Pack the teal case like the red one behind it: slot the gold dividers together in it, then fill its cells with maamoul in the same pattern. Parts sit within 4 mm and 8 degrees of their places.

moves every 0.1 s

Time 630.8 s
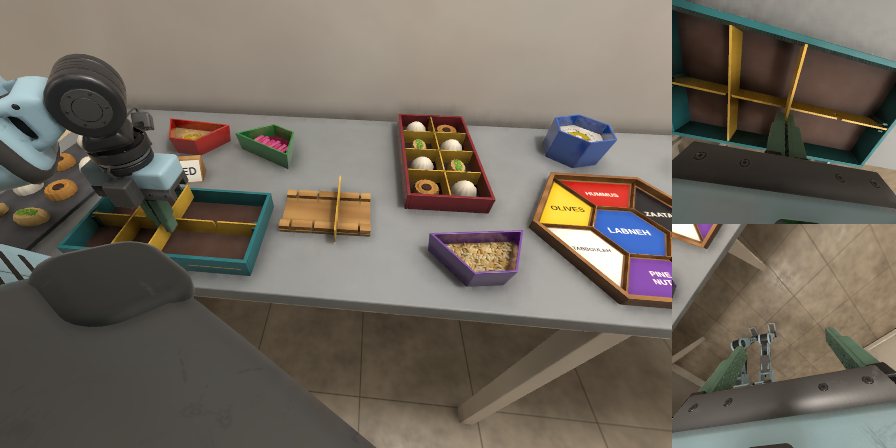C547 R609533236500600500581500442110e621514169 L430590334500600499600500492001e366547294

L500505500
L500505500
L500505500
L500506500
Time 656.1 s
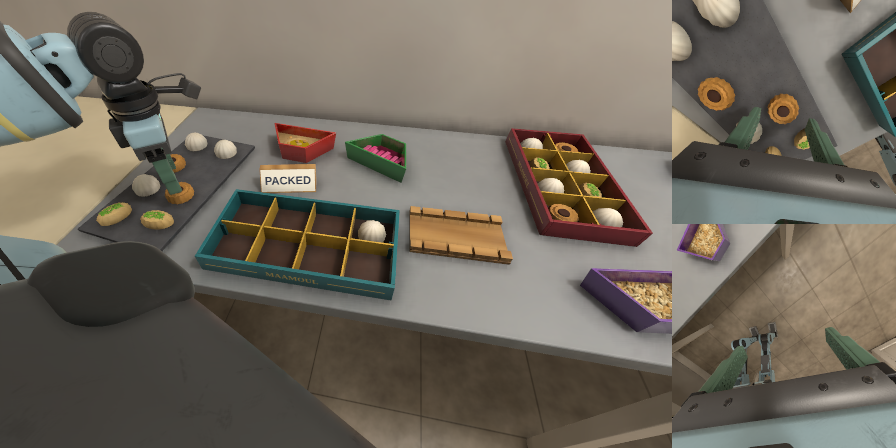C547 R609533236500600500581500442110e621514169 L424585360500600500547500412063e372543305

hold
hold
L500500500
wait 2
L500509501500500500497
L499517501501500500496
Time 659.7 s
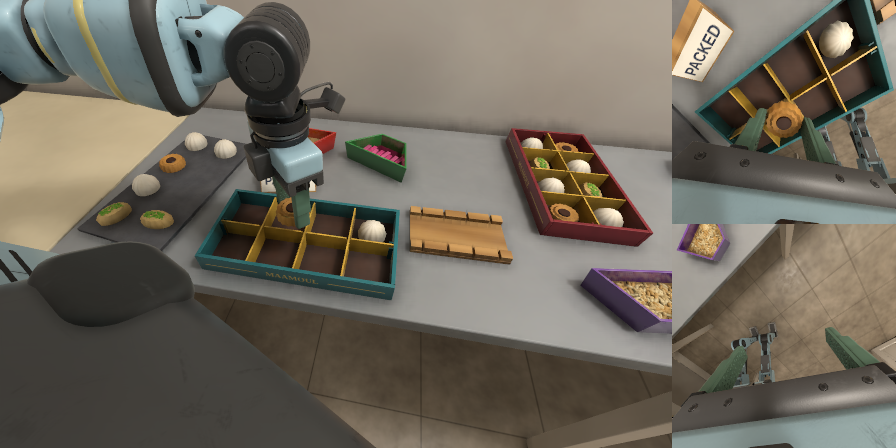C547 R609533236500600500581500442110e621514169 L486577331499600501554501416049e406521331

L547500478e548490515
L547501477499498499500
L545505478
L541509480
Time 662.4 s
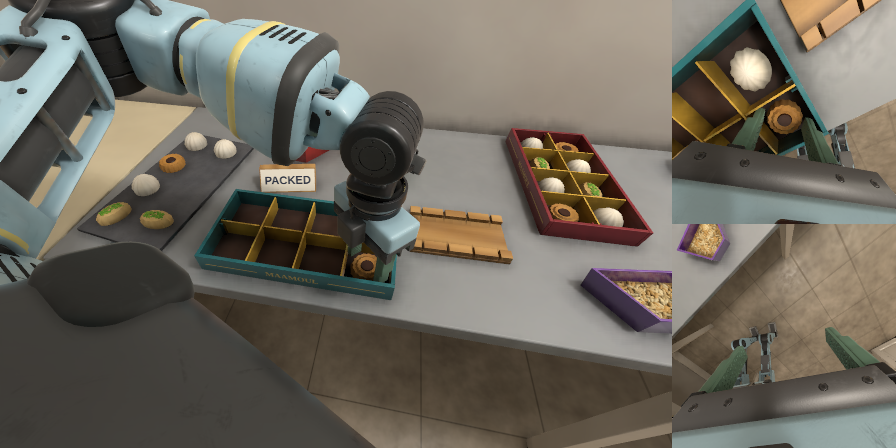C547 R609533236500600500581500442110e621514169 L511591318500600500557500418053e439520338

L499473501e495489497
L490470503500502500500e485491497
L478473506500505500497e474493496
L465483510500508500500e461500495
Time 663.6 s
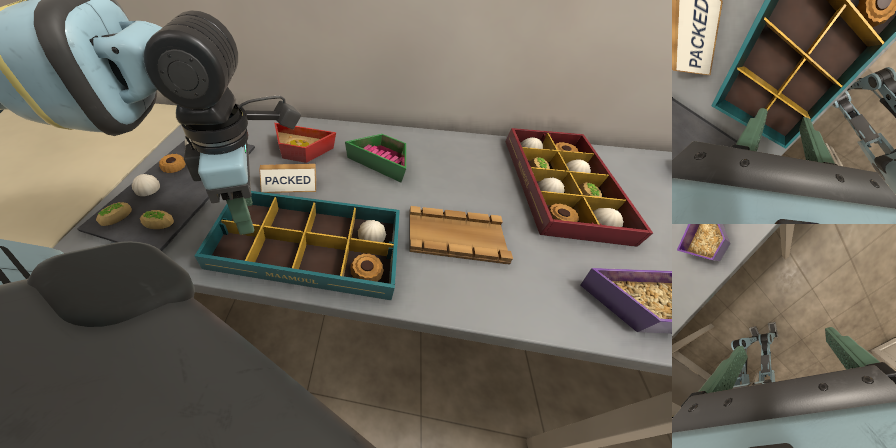C547 R609533236500600500581500442110e621514169 L463578331500600500522500402047e389529322

L452499513501511501500
L451500514501511501500
L452500514500511501500
L451500514500512501500e476523470
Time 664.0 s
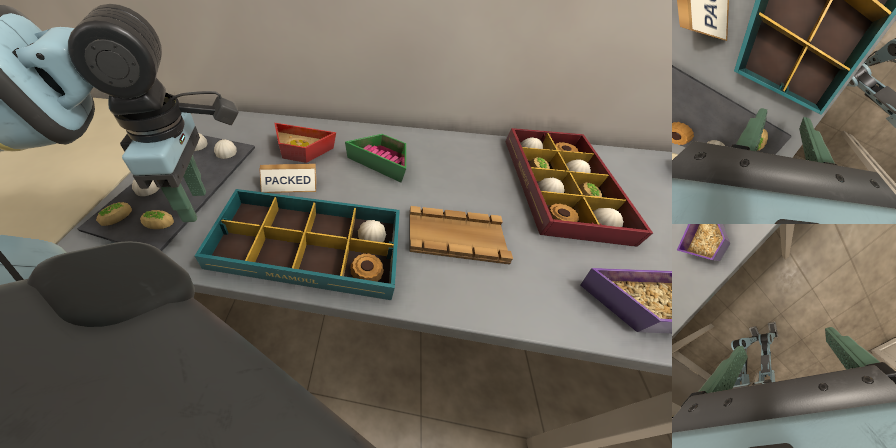C547 R609533236500600500581500442110e621514169 L442578337500600500505500400047e374540308

L452501514500511501500e481519471
L454505513500511501500e482516471
L459509512501510500500e487516474
L471513508501507501500
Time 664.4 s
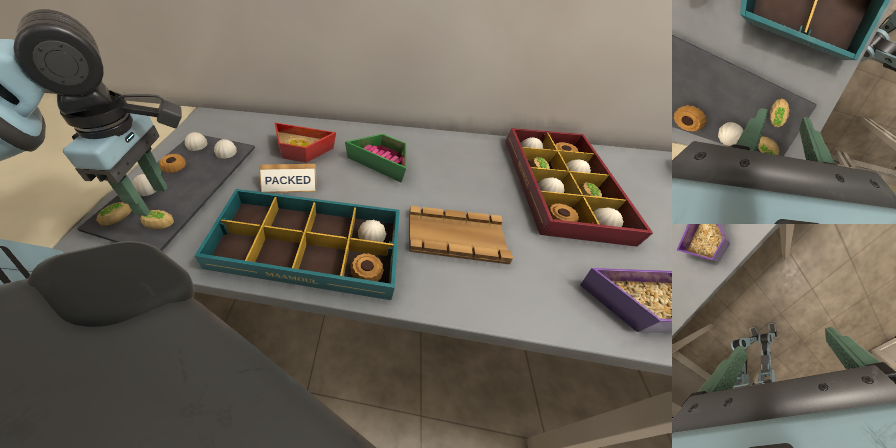C547 R609533236500600500581500442110e621514169 L423582342500600500490500401047e367548295

L485515505
L495510502500501501500
L499503500
hold
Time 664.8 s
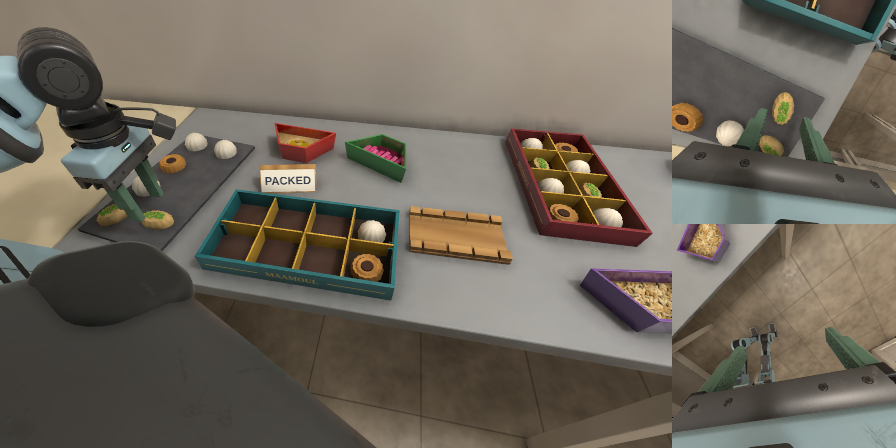C547 R609533236500600500581500442110e621514169 L420585342500600500488500401047e365550292

hold
hold
L500505501500498500497
L500511502500497499496
L500515501500497499500
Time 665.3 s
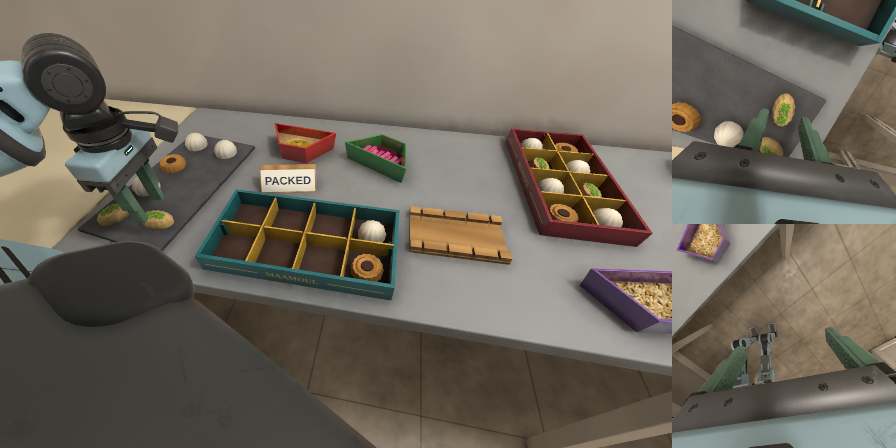C547 R609533236500600500581500442110e621514169 L420587343500600500490500400043e365551292

L499516500500499500497
L499515500
L500513500
L500507500
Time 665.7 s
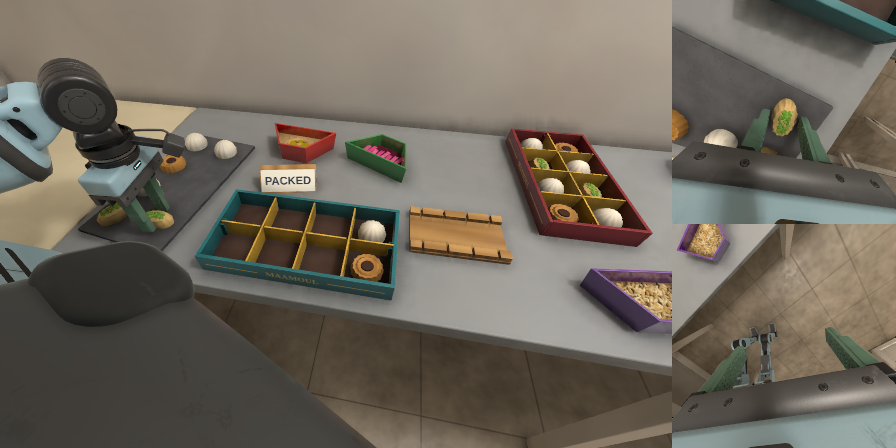C547 R609533236500600500581500442110e621514169 L420594343500600500491500400040e365551291

hold
hold
L501500500500500500497
L501500500500500500496
L500500500
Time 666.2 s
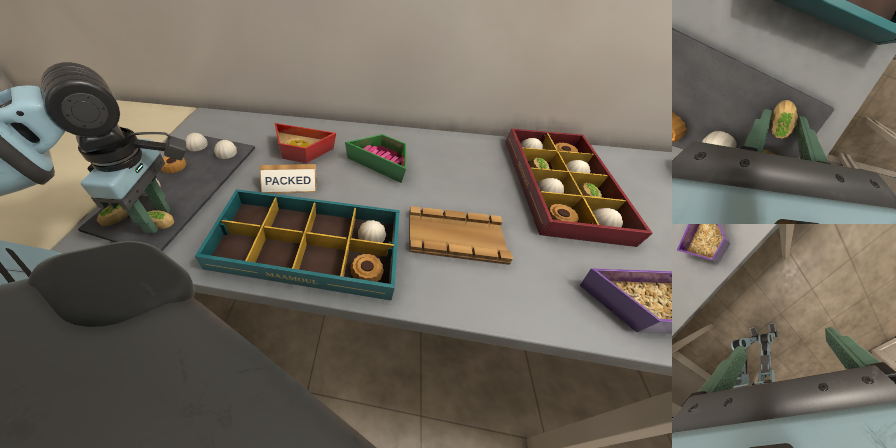C547 R609533236500600500581500442110e621514169 L420594343500600500491500400036e365551291

L500500500500500500497
hold
L500500500500500500497
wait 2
L500495500500500500496
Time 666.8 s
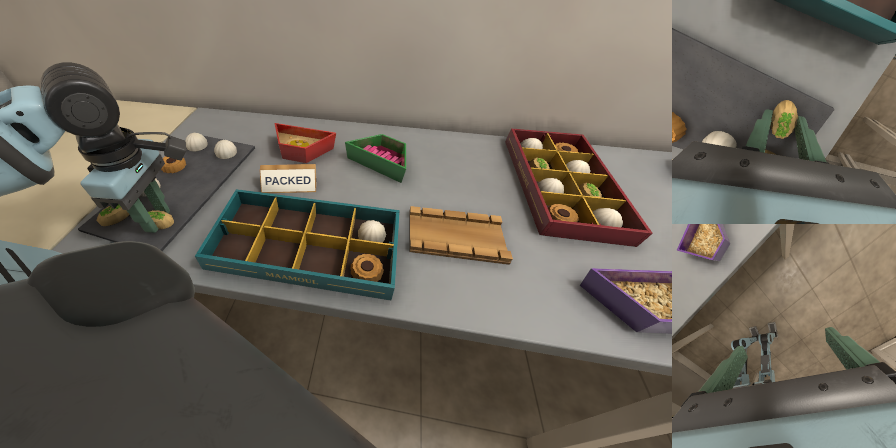C547 R609533236500600500581500442110e621514169 L420594343500600500491500400033e365551291

L500489500500500500509
L500481500
L501475500
L510469500
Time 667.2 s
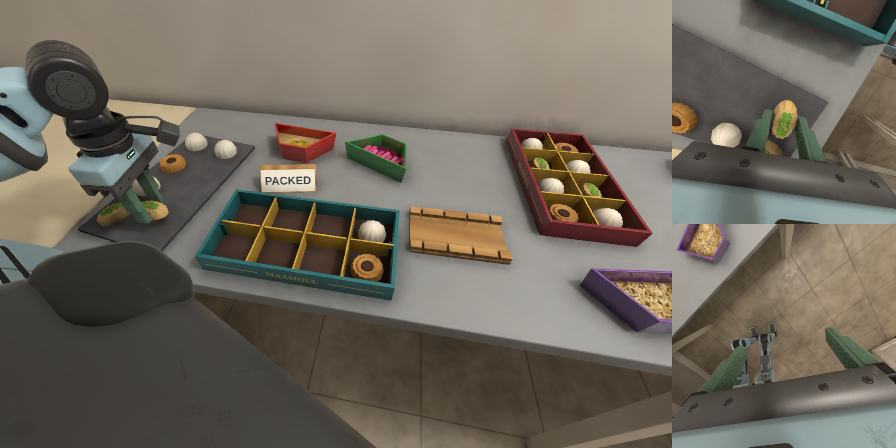C547 R609533236500600500581500442110e621514169 L420588343500600500491500400033e365551292

L521468499500500500500
L537479498500501500500
L549491498
L553499498500502499500
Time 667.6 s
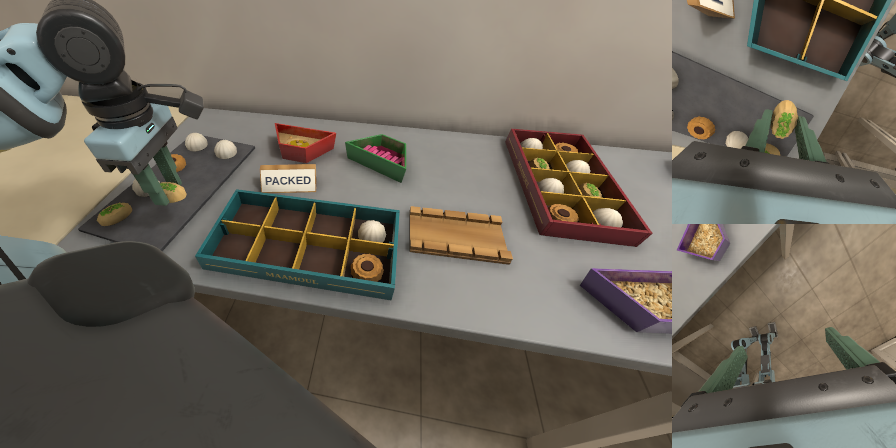C547 R609533236500600500581500442110e621514169 L435577342499600500490500400033e371543304

L554500498500502499500
L554500497500502499500
L554500497500502499500e537476534
L554501498500502499500e541480532
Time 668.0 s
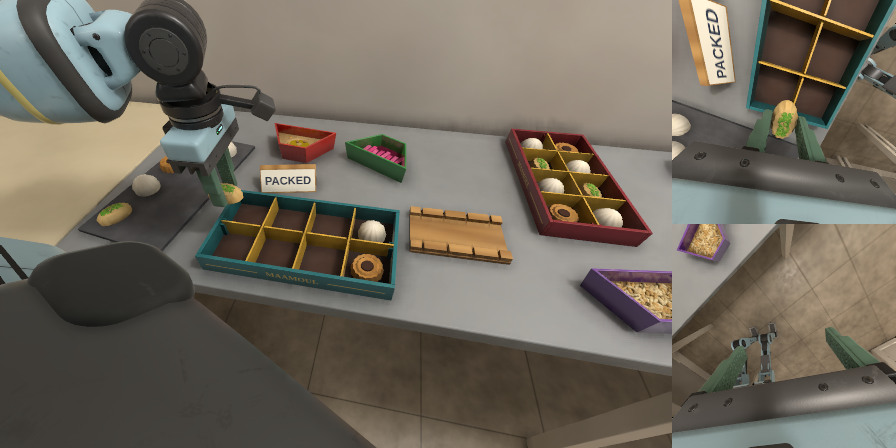C547 R609533236500600500581500442110e621514169 L458577341500600501487501401033e385531319

L554501498499502499500
L553500498500502499500
L553501498
L552504498500502499500
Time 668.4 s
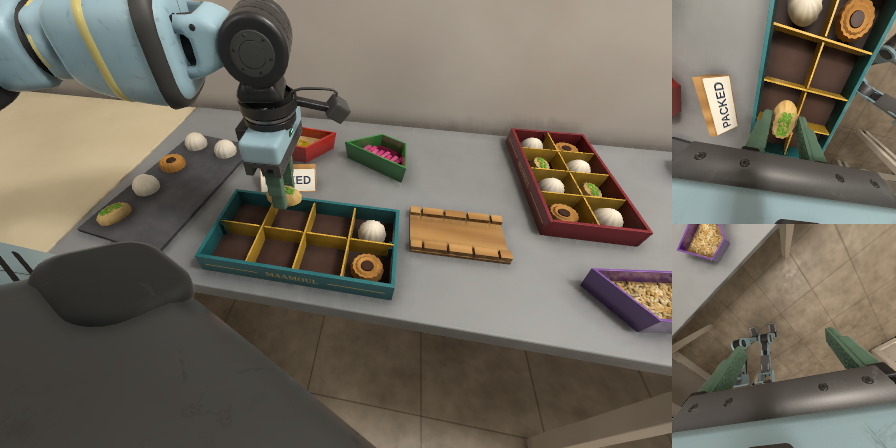C547 R609533236500600500581500442110e621514169 L482577340500600501485500401033e405522330

L547508498e546495516
L532514499500501500500
L517517500
L506511500
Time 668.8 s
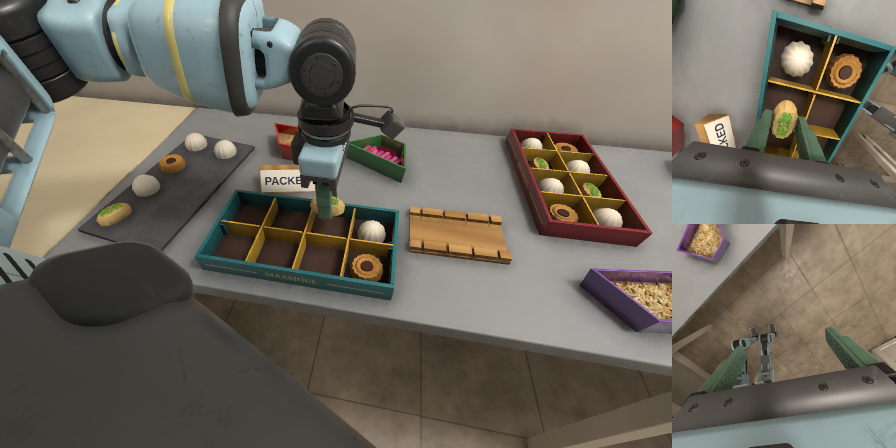C547 R609533236500600500581500442110e621514169 L496582340500600500483500401033e420522336

hold
hold
hold
hold
L500502499
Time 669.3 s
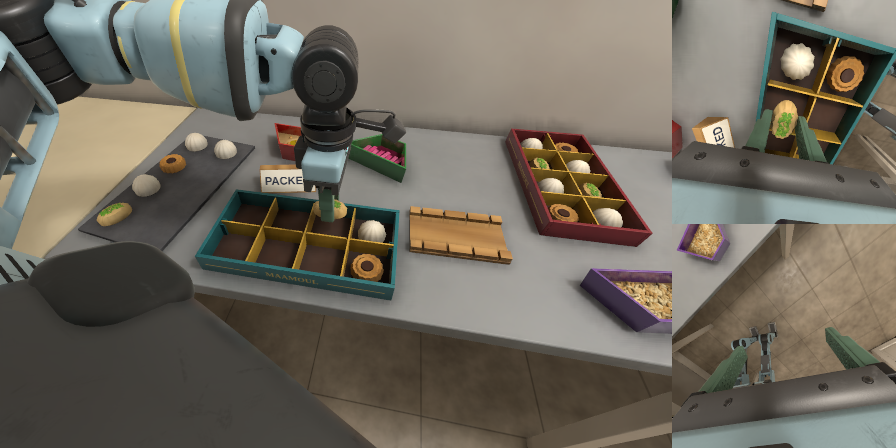C547 R609533236500600500581500442110e621514169 L497584340500600500483500401033e420522336

L500506498500501500500
L500512499
L500516500
L500518499
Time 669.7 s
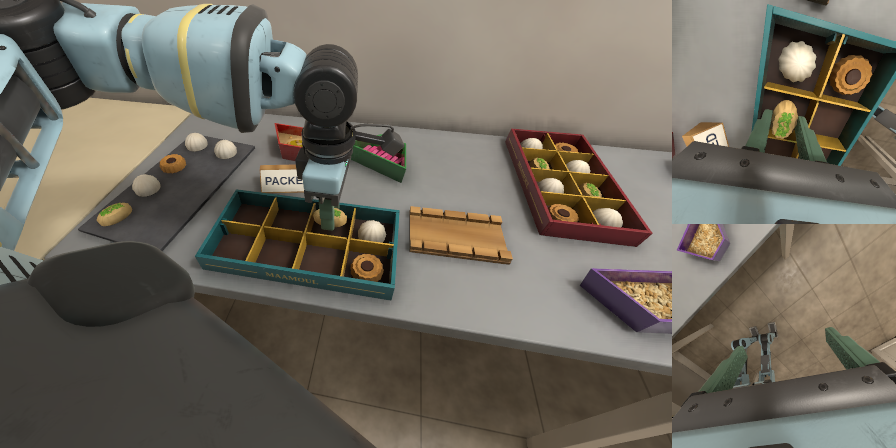C547 R609533236500600500581500442110e621514169 L497588340500600500482500402033e421523336

L500518499
L500514500
L500510500500500499510
L499505500500500500508
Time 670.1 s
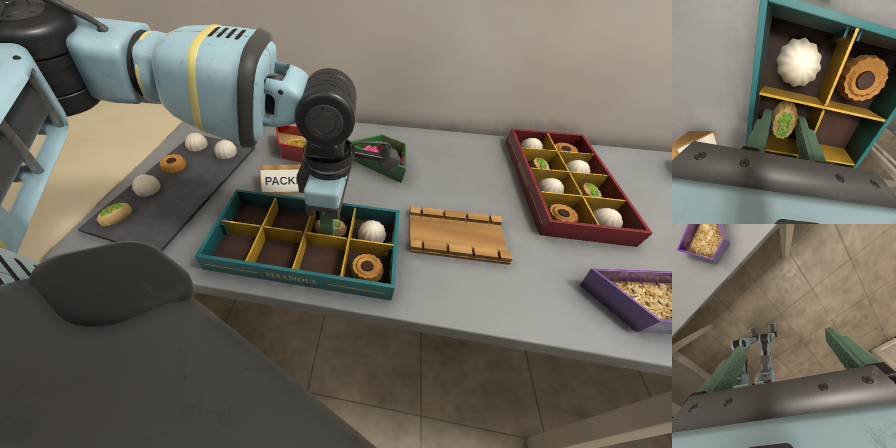C547 R609533236500600500581500442110e621514169 L497595339500600500482500402033e421526337

L499501500500500500500
hold
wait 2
L500495500
L500488500
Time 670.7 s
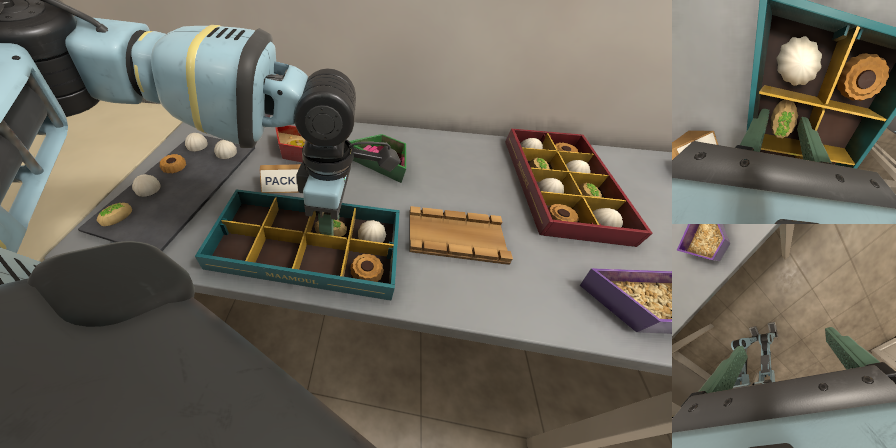C547 R609533236500600500581500442110e621514169 L497594339500600500482500402041e421525337

L500479500e497494498
L499473502e498494498
L493470508500497500500
L484472516500493500519
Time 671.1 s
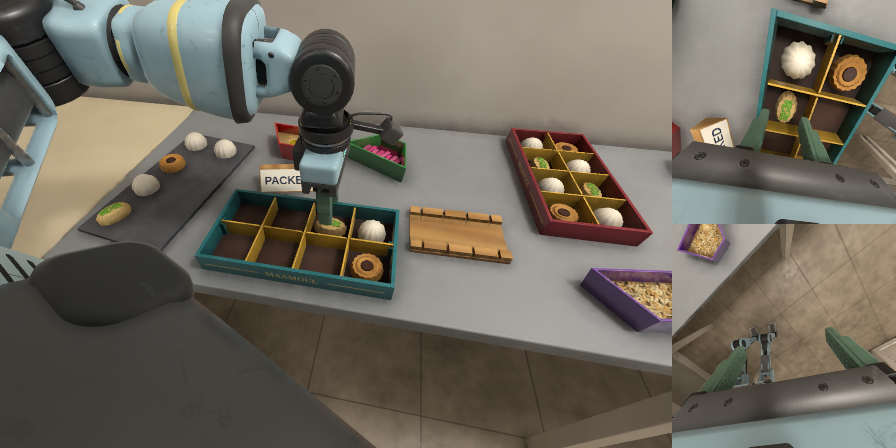C547 R609533236500600500581500442110e621514169 L496585340501600500482501402041e418522335

L474484524500490500500
L467494531500488500500
L463500534500487501500
L463500535500486501500e476510492
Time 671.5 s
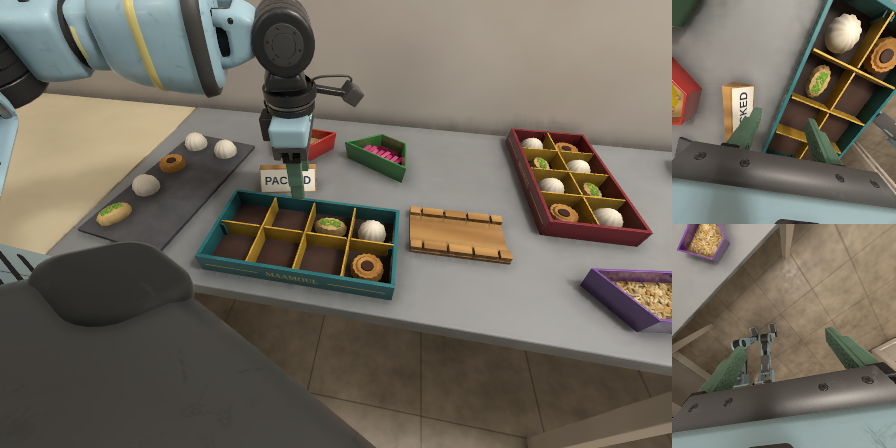C547 R609533236500600500581500442110e621514169 L482579353500600500501500400060e408523332

L464500534500486500500
L463500535500486500500
L464500535501487501500
L464500534501487501500
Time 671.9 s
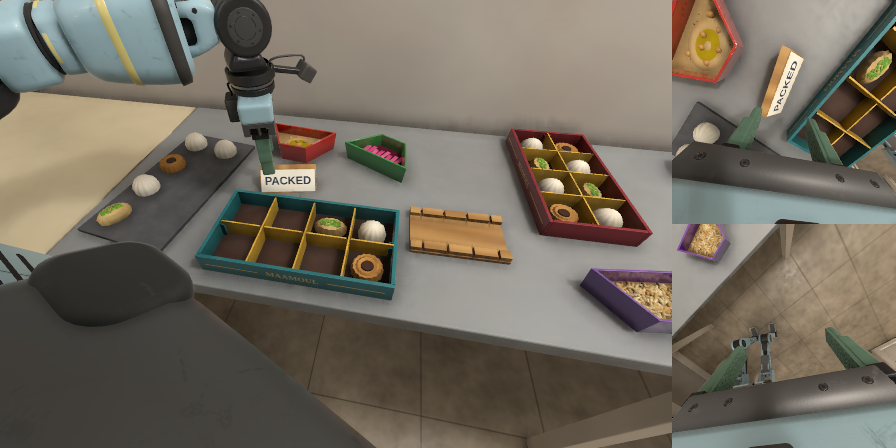C547 R609533236500600500581500442110e621514169 L466579368500600500521500402060e400526328

L463500534500486500500
L463500535500486500500
L463501535500487501500e497505499
L464502534501487501500e500504501
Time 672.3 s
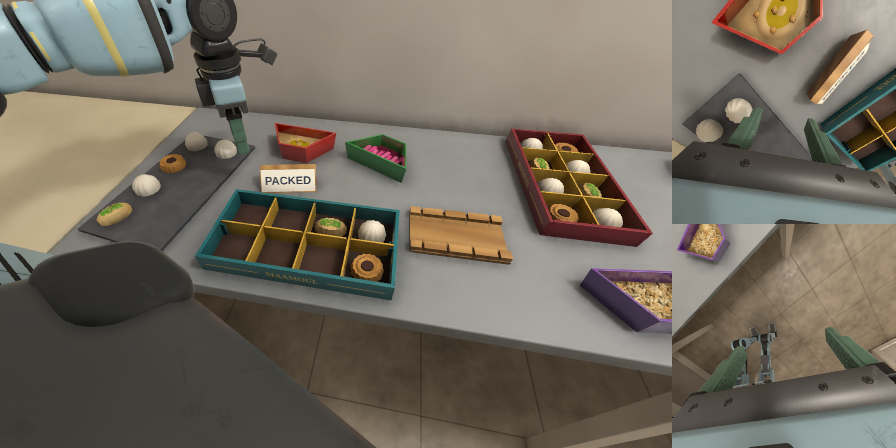C547 R609533236500600500581500442110e621514169 L450579383501600499541499409060e397528327

L465506532501487501500e502503502
L469511529501488500500e504505504
L479516519500492500500
L490516510
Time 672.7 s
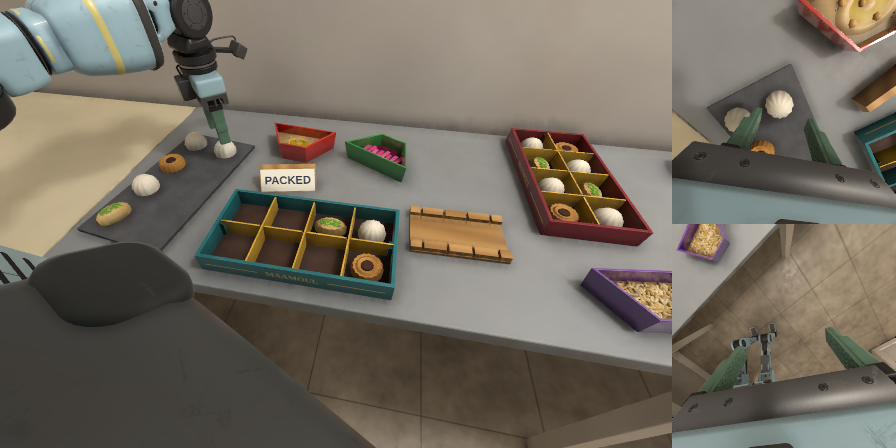C547 R609533236500600500581500442110e621514169 L437583394501600500555499417060e398529328

L497510504
hold
hold
hold
hold
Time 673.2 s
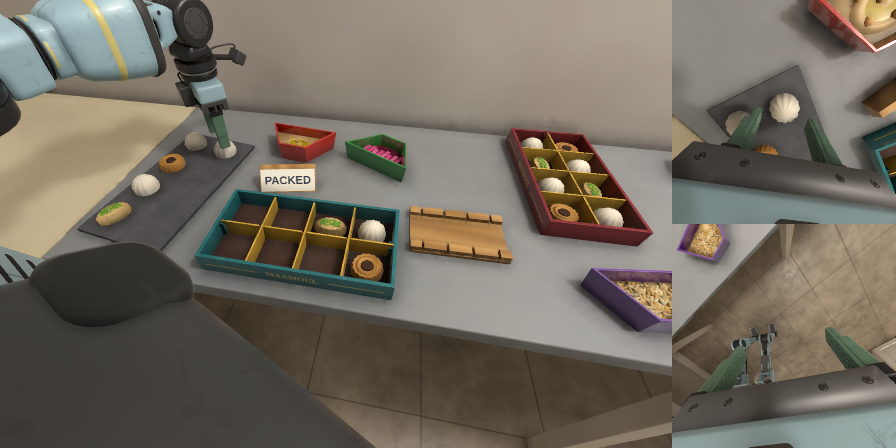C547 R609533236500600500581500442110e621514169 L437586395500600500556500417060e398530328

L502508501500499501497
L504517501501499501496
L503520501
L501517500500500500497
